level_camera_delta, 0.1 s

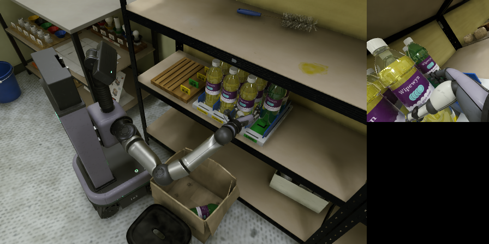R 278 806 828, 12 3 99, 99 1 -12, 81, tips 13 -10 103, 18 90 104, 4 90 105, -11 90 102. Base. Camera 1521, 0 74 67, 100 0 0

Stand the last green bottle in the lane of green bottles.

R481507463496502506500t500499500i500500500m500500500r500500500 B500500500
